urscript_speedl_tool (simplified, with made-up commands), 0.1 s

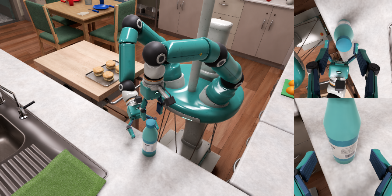R 16 665 606, 39 42 -82, -90 0 -43, 96. L 32 517 573, 0 100 0, -86 1 -50, 56. Camera 731, 2 62 79, 100 -3 0

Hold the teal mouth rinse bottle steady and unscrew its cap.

right: speedl(in_tool([-0.001, 0.004, 0.111, 0.00, 0.00, 0.00]), a=5)
right: rq_move(0)
left: speedl(in_tool([-0.002, -0.001, 0.047, 0.00, 0.01, 1.77]), a=5)
left: rq_move(107)
